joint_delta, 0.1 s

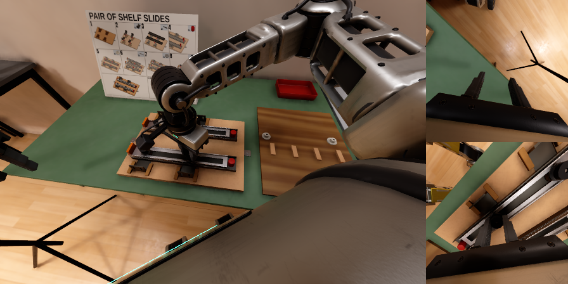R joints 95 27 -103 121 -91 79 -27, 328 -57 37, 0 0 -100, 87 49 0, 25. L joints 100 66 -102 102 93 -86 35, 433 339 77, 0 0 -100, 0 100 0, 52. Torso joints 384. Base. Head -25 54. Camera 106 -30 391, 53 -24 -81, -42 -91 0

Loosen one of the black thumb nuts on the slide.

R499499501502495503220490 B500500500 E500500
